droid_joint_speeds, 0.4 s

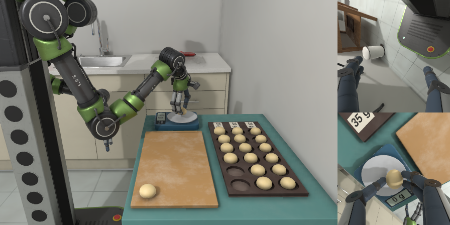R joints -26 14 116 18 -93 159, 496 14 932, 0 0 -100, -59 -80 0, 30, tips 0 -24 145, 12 24 146, -12 24 146. L joints -5 -52 126 0 -74 -71, 147 130 713, 16 -63 -76, -19 74 -65, 126, tips 0 75 145, 12 -74 147, -12 -74 147. Torso joints 577. Base. Camera 383 -1051 1351, 5 93 -38, 100 -6 -2

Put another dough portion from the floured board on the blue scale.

[-0.09, 0.02, -0.17, -0.02, 0.16, -0.01, 0.87, 0.000, 0.000, 0.000, 0.000, 0.000, 0.000, 0.000, 0.000, 0.000, 0.00, 0.00, 0.00, 0.00, 0.00, 0.00, 0.00, 0.000, 0.000, 0.000, 0.000, 0.000, 0.000, 0.000, 0.000, 0.000, 0.000, 0.000, 0.000, 0.000]
